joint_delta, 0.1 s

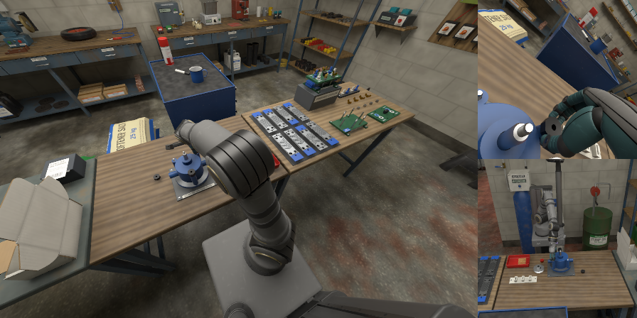R joints -43 16 -31 109 -22 28 49, 525 84 133, -1 2 -100, 96 -29 -1, 23, tips 13 22 104, 20 57 105, 5 57 105. Torso joints 513. Base. Camera 8 125 660, 56 -28 -78, -45 -89 0

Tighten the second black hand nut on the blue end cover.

R380631394367508739844486t501512496i499494498m500491497 B500500500
